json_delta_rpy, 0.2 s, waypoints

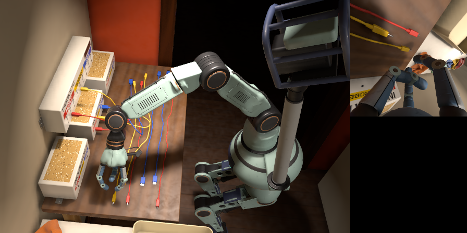R 519 339 68, 2 51 -86, 4 86 51, 31, tips 0 28 102, 18 10 147, -18 11 147. Base. Camera 345 938 1129, -2 -67 -74, -100 -5 7

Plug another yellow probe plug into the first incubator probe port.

{"arm": {"position": {"x": -0.7, "y": -0.2, "z": -22.9}, "rotation": {"roll": -0.1, "pitch": 0.0, "yaw": 0.7}, "thumb": {"thumb_x": 0.0, "thumb_y": -0.1, "thumb_z": 0.0}, "index": {"index_x": -0.1, "index_y": -0.1, "index_z": 0.0}, "middle": {"middle_x": -0.4, "middle_y": -0.4, "middle_z": -0.2}}, "base": {"forward": -0.3, "left": 0.0, "turn_left": 0.0}}
